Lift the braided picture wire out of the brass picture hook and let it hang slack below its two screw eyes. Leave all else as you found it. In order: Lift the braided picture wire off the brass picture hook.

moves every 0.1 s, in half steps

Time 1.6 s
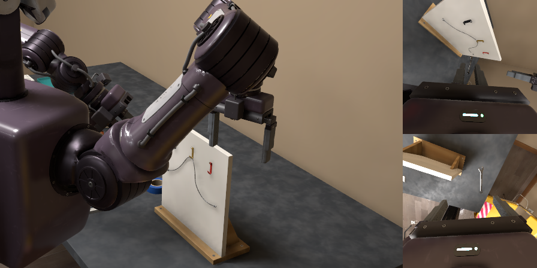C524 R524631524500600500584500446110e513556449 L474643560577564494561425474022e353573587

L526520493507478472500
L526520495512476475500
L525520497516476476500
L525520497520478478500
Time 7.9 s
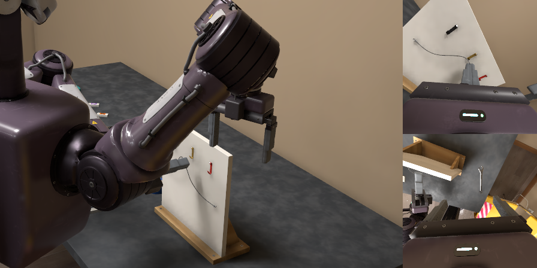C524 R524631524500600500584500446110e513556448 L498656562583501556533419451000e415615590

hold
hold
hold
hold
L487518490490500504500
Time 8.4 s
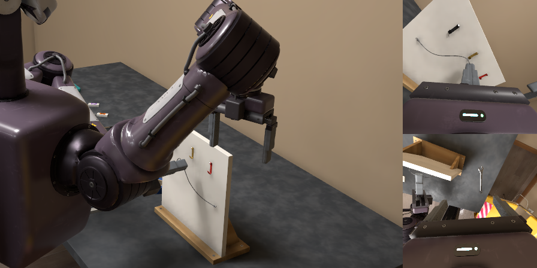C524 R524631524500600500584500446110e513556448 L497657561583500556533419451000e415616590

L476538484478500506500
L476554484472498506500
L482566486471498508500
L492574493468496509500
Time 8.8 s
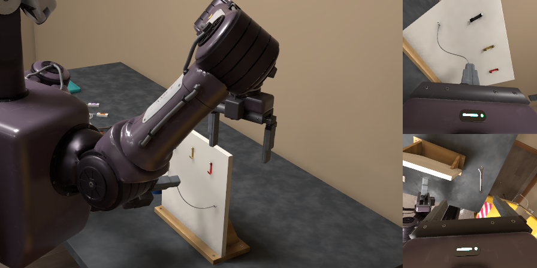C524 R524631524500600500584500446110e513556448 L493668558582515555538413468000e412623591

L503576499468496509500
L512574507468494509500
L519566512468494511500
L523554513468492509500e520456487
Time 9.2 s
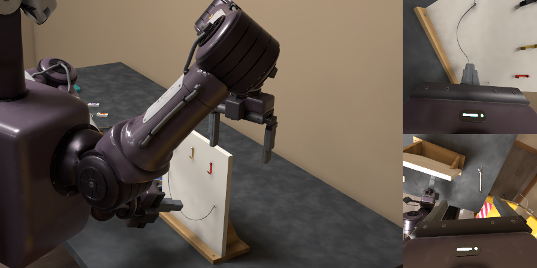C524 R524631524500600500584500446110e513556448 L496685559578534552545411491000e418618588

L521540513472492506500e511468494
L510520506483496504500
hold
L498498499
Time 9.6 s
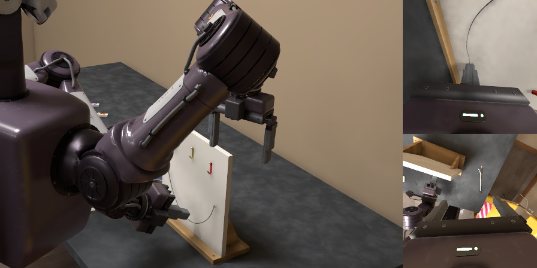C524 R524631524500600500584500446110e513556448 L500691561575544550548412505000e419615588

hold
L498498499500500500534
hold
hold
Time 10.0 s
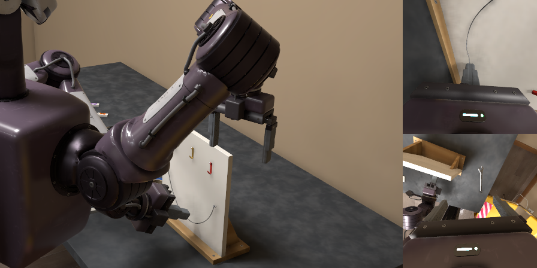C524 R524631524500600500584500446110e513556448 L500691561575544550548412505000e419614588

hold
L496498499
hold
L494498498
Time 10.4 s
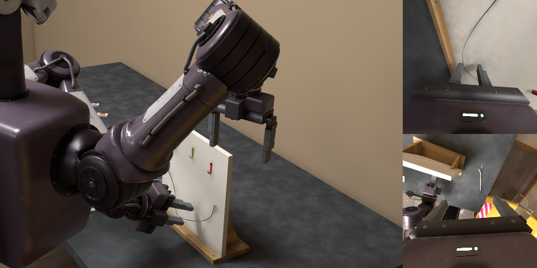C524 R524631524500600500584500446110e513556448 L500691561575544550548412505034e419615588

L488496493
L477492487
L459484473
L443472460498502499500
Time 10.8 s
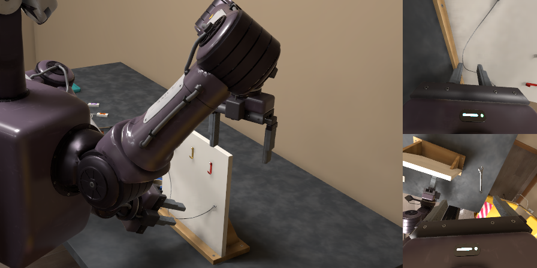C524 R525631524500600500584500446110e513556448 L495689558575544550548413505034e415622590

L433460452e412636517
L431456456501500498500e400646497
L454472475503498499500e440586489
L484486492
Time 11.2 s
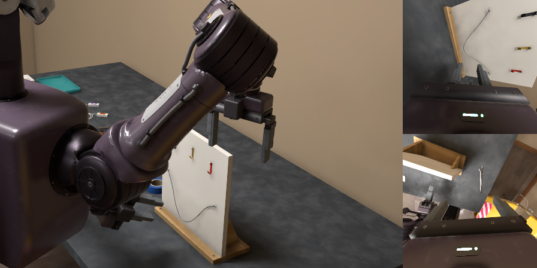C524 R524630524500600500584500446110e513556448 L482681550575544549548412505034e397648591

hold
hold
hold
hold
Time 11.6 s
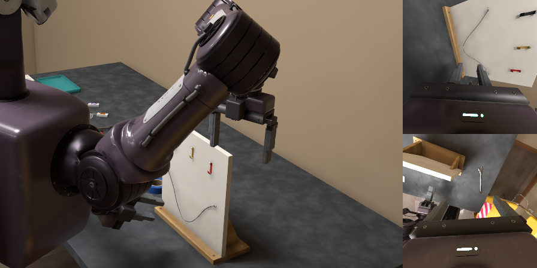C524 R525631524500600500584500446110e513556449 L483681550575544550548412505034e397648591

hold
hold
hold
hold
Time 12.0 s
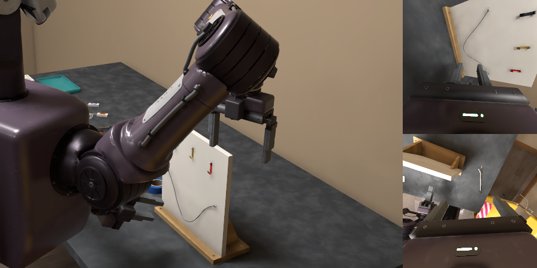C524 R524631524500600500584500446110e513556449 L482681550575544550548412505034e397648591

hold
hold
hold
hold
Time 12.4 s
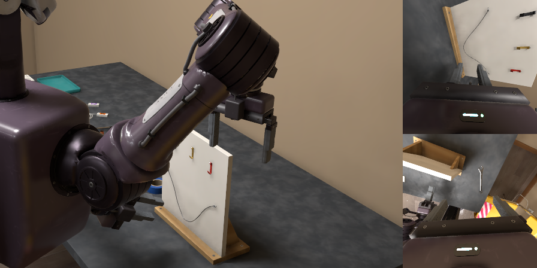C524 R524631524500600500584500446110e513556449 L482681550575544550548412505034e397648591

hold
hold
hold
hold
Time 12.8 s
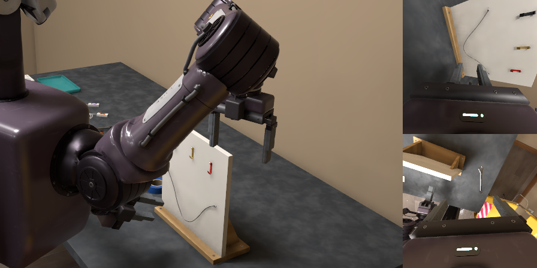C524 R524631524500600500584500446110e513556449 L482681550575544550548412505034e397648591

hold
hold
hold
hold
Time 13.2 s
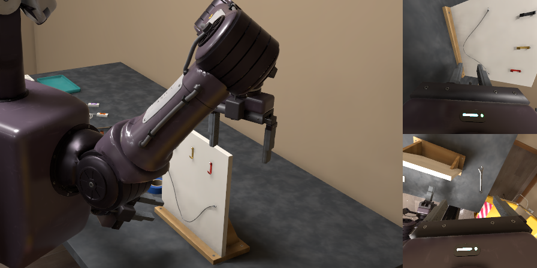C524 R524631524500600500584500446110e513556449 L482681550575544550548412505034e397648591

done
